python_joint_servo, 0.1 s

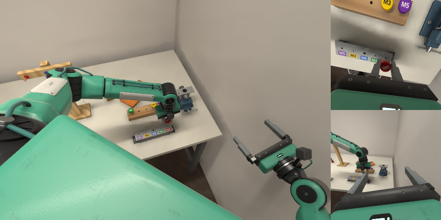R joints -4 21 -17 123 62 -39 128, 504 -69 341, 60 78 -16, 79 -57 23, 110. L joints 49 45 -81 91 60 -70 -80, 538 272 94, 0 0 -100, 78 -62 0, 29. Torso joints 873. Camera 117 38 854, 51 29 -81, 50 -86 0
right.servo_j([-0.077, 0.366, -0.298, 2.155, 1.077, -0.680, 2.232])
right.gripper.move(0.110)
left.servo_j([0.849, 0.782, -1.414, 1.580, 1.041, -1.230, -1.392])
left.gripper.move(0.029)
torso.move(0.873)

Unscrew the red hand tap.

right.servo_j([-0.076, 0.366, -0.297, 2.152, 1.080, -0.679, 2.230])
left.servo_j([0.807, 0.773, -1.354, 1.576, 1.020, -1.248, -0.931])
left.gripper.move(0.023)
